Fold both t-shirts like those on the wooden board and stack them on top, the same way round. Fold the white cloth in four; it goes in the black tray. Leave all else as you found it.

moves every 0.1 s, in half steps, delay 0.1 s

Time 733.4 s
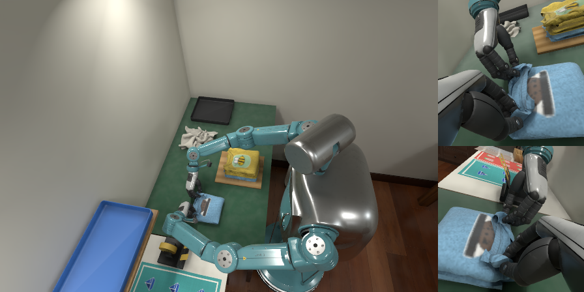C551 R458790396532593482445503417000t515543623i521556625m505555624e521731441 L453790368535593505522497403000t516459623i520443625m504444625e497732303

Rt501504499i500495498m500499500 Lt501494498i500505498m500502499
R499500504t500497501i500500499m500502501 L497500497500502500500t500501500i500500499m500499500
Rt500491501i500504500m500505501 L499500496t499507501i500496500m500496500
R499500504i500504501 L499502496t499507501m500496500
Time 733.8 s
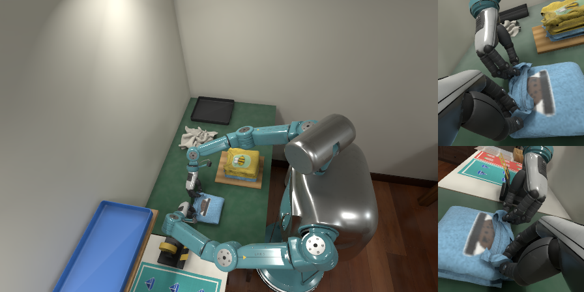C551 R458790396532593482445503417000t516542623i521556625m505556625e521731441 L452790367536593504521496402001t516460623i521443625m504443625e496731305

R499500504t500490501i500507501m499506500 L499502496t499510501i500494501m500494500
R499500504t500495501i500504501m500503500 L497500497t500505501i500497501m500497501
Rt500495500i500505500m500504500 L497500497t500505500i500496500m500496500
R500502503t500498500i500502500 L497500497
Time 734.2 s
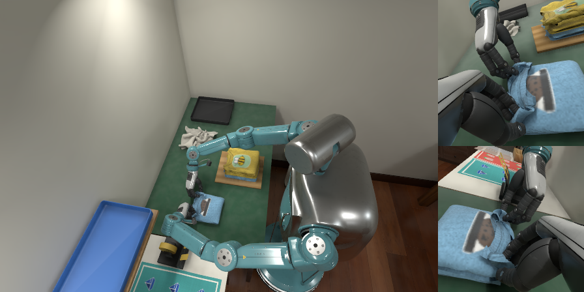C551 R458790397532593482445503417016t515531624i521563625m504562625e521731441 L452790366536593504521496402016t515469624i521437625m504438625e496731305

R499502504t500496500i500504500m500504500 L497500497t500504500i500496500m500495500
L497500497
hold
R500500500503500500500m500501500
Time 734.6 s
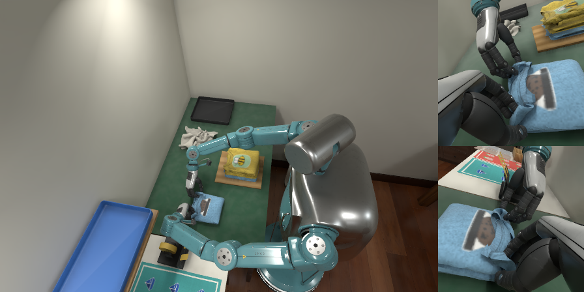C551 R457790398532593482445503417024t515528624i521566625m504566625e521731441 L451790366536593504521496402024t515473624i521434625m504433625e496731305

hold
R499500501500500500500
hold
R500500500
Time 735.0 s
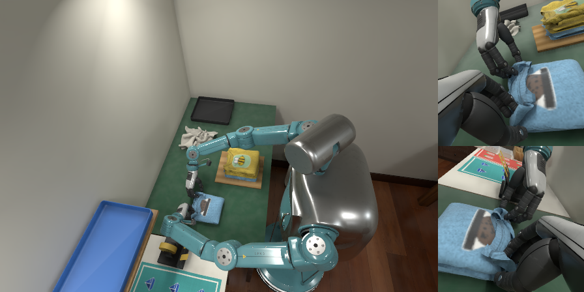C551 R457790398532593483445504417025t515527624i521567626m504567625e521730441 L451790366536593504521496402026t515473624i521433626m504432625e496731305

hold
R499496504500500503500t500499500i500501500m500501500 L496496496501500501500t501501500i500499500
R492486511501500507500 L486488492503500506500
R489474514501500513500 L484478490503500511500
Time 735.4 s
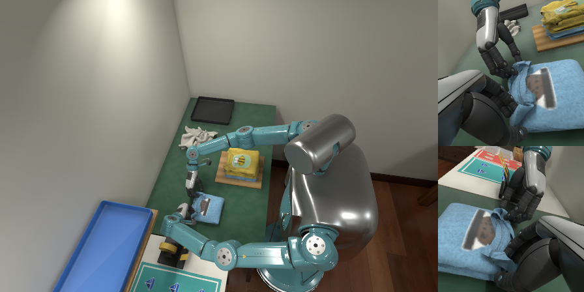C551 R457790399531593483445503417026t515527624i521567626m504567625e521730441 L451790365536593505521497402026t515474624i521433626m504432625e496731305

R493466510503500517500e516488547 L491468492504500518500
R503462506504500521500 L500464494503498523500
R507460501504500524500 L504462496504498524500e502496432
R507464501503500523500 L507464499504500521500e503492443
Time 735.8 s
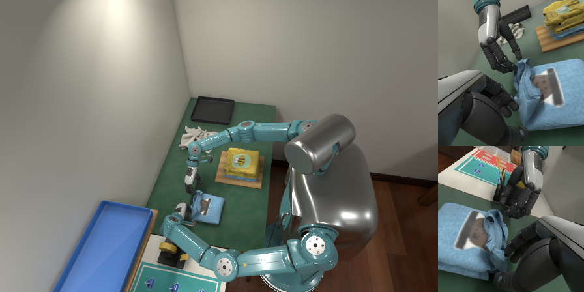C551 R455783401520597485445499417027t515526624i521568626m504568625e524728450 L448784364524597507522501402027t515474624i521432626m504432625e496731295

R506468500503500520500 L507466499506500520500
R504474499502500516500 L507474499504500516500
R504478499501500513500 L504480499503500511500
R504488499501500507500 L503486500501502507500
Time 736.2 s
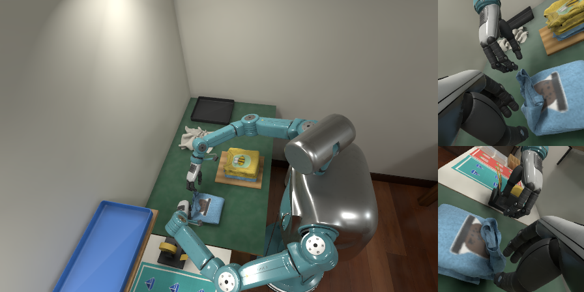C551 R456777401505599487445492417027t515526624i521568626m504568625e529727459 L449777363510599510521507403027t515474624i521432626m504432625e497730285

R503494500
hold
hold
hold
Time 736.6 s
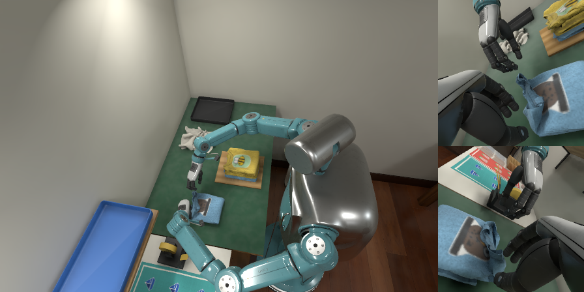C551 R456775401502599488446491417027t515526624i521568626m504568625e530727460 L449775363507599510520509402027t515474624i521432626m504432625e497729283

R510500496503500503500t500502500i500498500 L513498499500500503500t500497499i500502499m500501499
R523498491504500504500t500506499i500495499m500498500 L525496497497498506500t500493499i500505499m500503499
R537496486506498506500t500505500i500495500m500495500 L540496497497498509500t500495500i500505500m500505500
R545498483507498507500t500504500i500495500 L547496498496500510500t500498500i500501500m500501500
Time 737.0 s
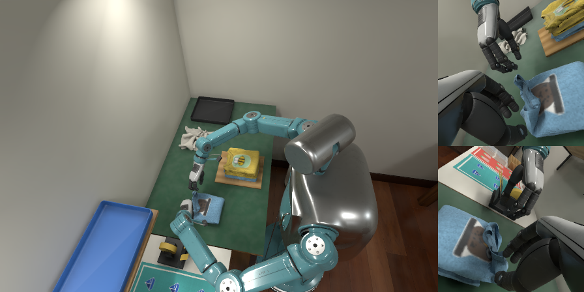C551 R459775400500600490446492416022t515529624i521565625m504567625e531727462 L453775363504600509521508403020t515470624i521435625m504434625e498729280

R547502479506500506500m500495500 L548500500496500507500t500501501i500500501m500500501
R542506477504502504500t500503499i500498499m500499499 L547506501496498504500t500501500i500501500m501500500
R539518477504504501500t500501500i500499500m500498500e511500511 L547518504496498501500t500493498i500505499m500503499
R538526476504504499500t500503499i500497499 L544528504497496500500t500498500i500503500m500502500
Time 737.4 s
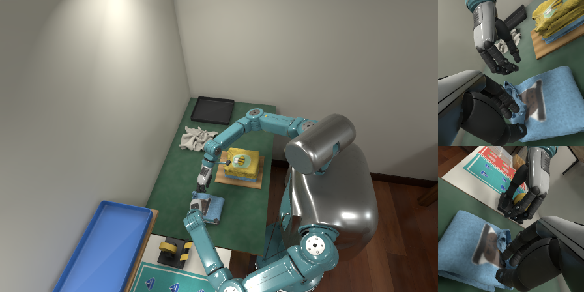C551 R469776396496600495446493416014t515533624i521561625m504562625e535727467 L463775363499600506521506403019t515470624i521437625m504435625e500730274

R535532479t501508498i499494499m500497500 L540534505496496499500t500498500i500502500
R531538480501502496500t500499500i500501500m500499500 L535538504t501493498i500505498m500502499
R524542484503502491500 L530540504494498494500t500501500i500501500m500501500
R521544487504500487500m500501500 L523542503494500489500t500495499i500503499m500502499e500510511
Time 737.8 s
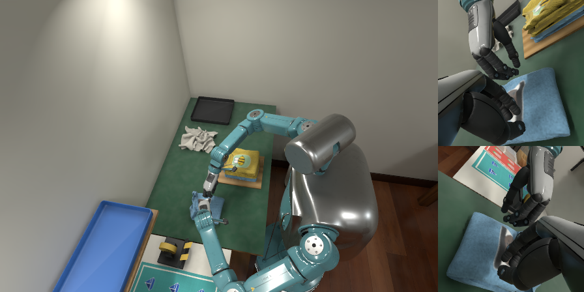C551 R476783391498600497444496417009t516536623i521559625m504560625e537729467 L471783364499600503524503403008t516464623i521442624m504438624e503733273

R516542493503500486500 L517542503493500487500t499505502i500496502m500500501
R511540494500500489500 L511540500494500489500t500499500i500499500
R507532499499500493500 L508532500t500504501i500497501m500500501
R504522499 L506522500499500496500
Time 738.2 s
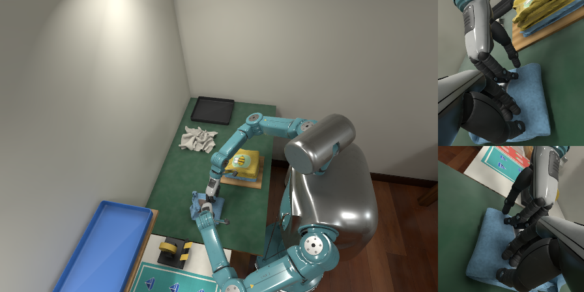C551 R479791390507600498444502418014t515532624i521562625m504561625e536732464 L474791364508600499524497403011t515465624i521440625m504438625e503736275

R503512500501500499500t500504500i500498500m500499500 L503512500
Rt501508498i500495498m500498499
Rt501510497i499494498m500497499
Rt500506498
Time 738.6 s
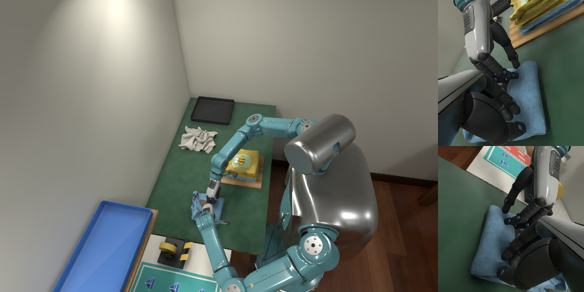C551 R480793390508600499444503418007t516537623i521559624m504560624e536734464 L475793364509600499524497403013t515467624i521439625m504439625e503737276

Rt500501500i500499500m500499500
Rt500498501
Rt500498501i500501501
Rt500497501i500501501
Rt499497501i500502501m500500501
R504500499 L503502497
R507500499t500498501 L507502499
R511500497 L511502497
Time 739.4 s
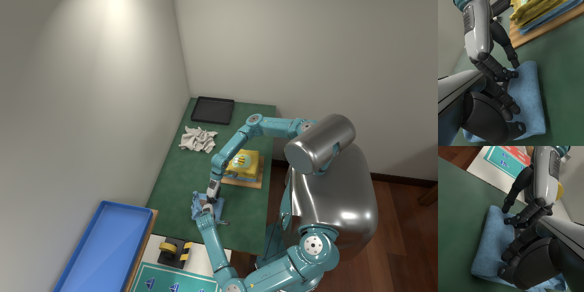C551 R480793390508600499443503418007t515536623i521559625m504559625e536734464 L475793364509600499524497403013t515467624i521439625m504439625e503737276

R513500496 L514500497
R514500497499500499500 L514500497
R514500497 L513500496500502500500
R514500497 L513502496
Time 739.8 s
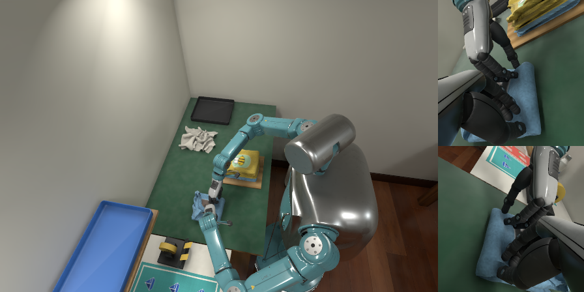C551 R483793389508600498444503418008t515535624i521559625m504559625e537734465 L478793363509600499524497403013t515467624i521439625m504439625e504737274

R513502499t500499500 L514502497
R513502499 L511500497
R511500497 L510500499
R508500497 L507500499
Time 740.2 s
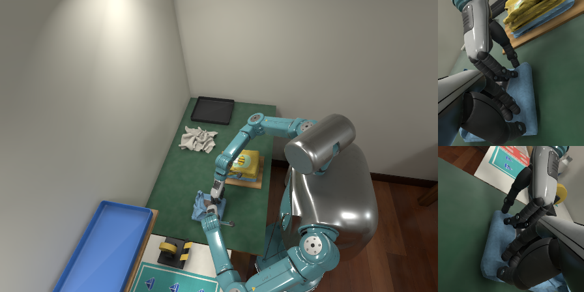C551 R485793389508600498444503418009t515535624i521559625m504559625e538734466 L480793363509600499523497403013t515467624i521439626m504439625e505738273

R506500497 L507500499
hold
hold
hold
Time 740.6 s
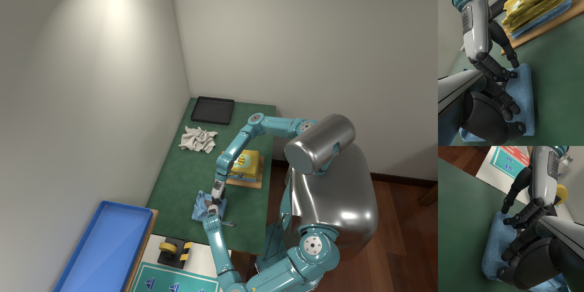C551 R486793389509600498443503418009t515534624i521559625m504559625e539734466 L481793363509600499523497403013t515467624i521439626m504439625e505738272

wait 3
R507500499 L506500500
R513500499 L511500497
R517502500 L516502496
R518502498501500499500 L517502497
R517502497 L516500498
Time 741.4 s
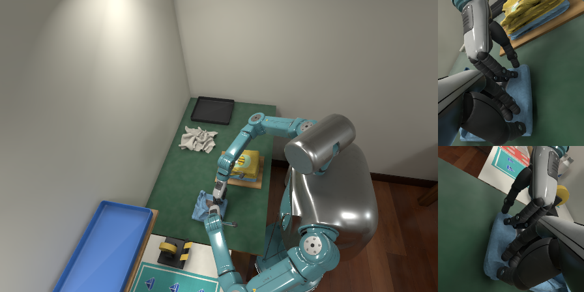C551 R488793388508600498444503418009t515534624i521559625m504559625e540735467 L483793362509600499523497403013t515467624i521439626m504439625e506738271

R516500498 L514500497
R510500499 L510500499
hold
hold
